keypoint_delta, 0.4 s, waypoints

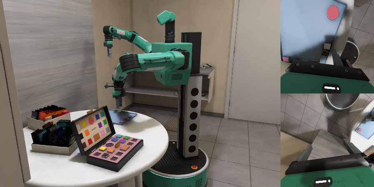R -264 152 1895, 0 100 0, 24 0 -97, 110. L -158 482 1505, -1 100 0, 33 0 94, 36. Base. Camera 1258, 0 25 97, 100 1 0

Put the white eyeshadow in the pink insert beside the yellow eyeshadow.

R500500500500500500500500500 L498531500500500500499500500 B500500500
